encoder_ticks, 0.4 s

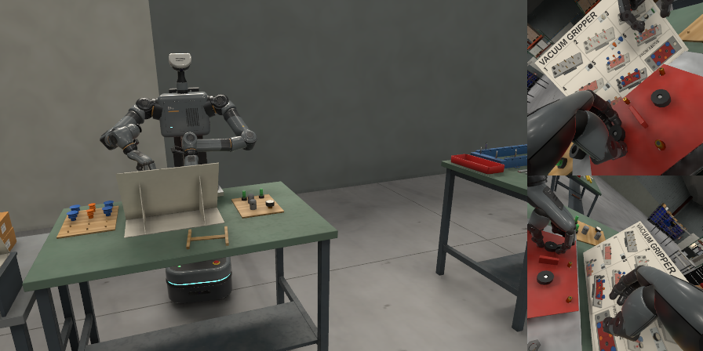R joints 45 43 -30 89 74 -72 -24, 653 -153 181, 1 1 -100, 51 86 1, 31, tips 17 23 123, 26 71 125, 6 71 124, -13 40 67. L joints 38 36 -63 116 13 -89 81, 522 29 103, 0 -1 -100, -100 -9 0, 25, tips 17 -23 124, 25 -65 124, 6 -64 125, -13 -41 67. Torso joints 706. Base. Camera 2417 167 692, -95 12 -29, 13 99 -4
2555,2536,1705,3066,2888,1226,1777,31,17,23,123,26,71,125,6,71,124,-13,40,67,2482,2458,1330,3363,2199,1038,2966,25,17,-23,124,25,-65,124,6,-64,125,-13,-41,67,706,0,0,2048

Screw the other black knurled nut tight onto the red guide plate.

2555,2536,1705,3066,2888,1226,1777,31,17,23,123,26,70,125,6,71,124,-13,40,67,2480,2493,1332,3381,2224,1104,2896,7,19,-45,118,24,-57,122,6,-54,121,-13,-41,64,706,0,0,2048
